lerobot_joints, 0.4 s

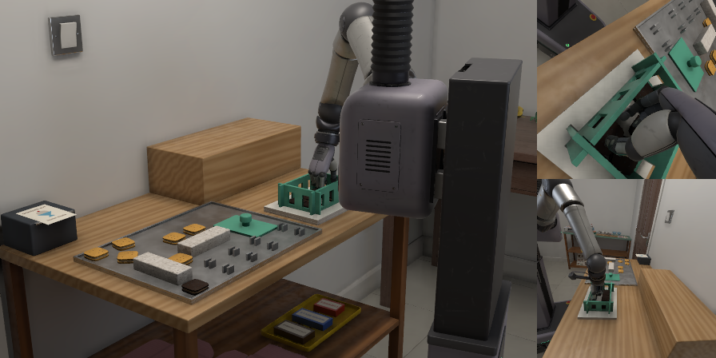R joints 141 44 -39 90 15 -45 -141, 310 -492 844, -10 -35 -93, 25 89 -37, 15, tips 13 20 104, 13 59 105, 5 36 63, -8 34 56. Torso joints 766. Base. Camera -227 1186 1421, 37 -88 -30, -92 -38 -1
{"j1.pos": 141.2, "j2.pos": 44.1, "j3.pos": -39.0, "j4.pos": 90.2, "j5.pos": 14.6, "j6.pos": -44.7, "j7.pos": -141.4, "grip.pos": 19, "thumb_x.pos": 12.9, "thumb_y.pos": 19.9, "thumb_z.pos": 104.2, "index_x.pos": 12.9, "index_y.pos": 59.5, "index_z.pos": 105.2, "middle_x.pos": 5.0, "middle_y.pos": 36.3, "middle_z.pos": 62.7, "ring_x.pos": -8.4, "ring_y.pos": 33.8, "ring_z.pos": 55.5, "t1.pos": 765.9, "forward.pos": 0.0, "left.pos": 0.0, "turn_left.pos": 0.0}

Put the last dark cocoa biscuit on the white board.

{"j1.pos": 151.5, "j2.pos": 32.7, "j3.pos": -42.4, "j4.pos": 101.7, "j5.pos": 16.8, "j6.pos": -47.5, "j7.pos": -138.3, "grip.pos": 19, "thumb_x.pos": 13.0, "thumb_y.pos": 19.8, "thumb_z.pos": 104.1, "index_x.pos": 12.7, "index_y.pos": 59.7, "index_z.pos": 105.2, "middle_x.pos": 4.9, "middle_y.pos": 36.3, "middle_z.pos": 62.8, "ring_x.pos": -7.8, "ring_y.pos": 33.8, "ring_z.pos": 55.1, "t1.pos": 765.3, "forward.pos": 0.0, "left.pos": 0.0, "turn_left.pos": 0.0}
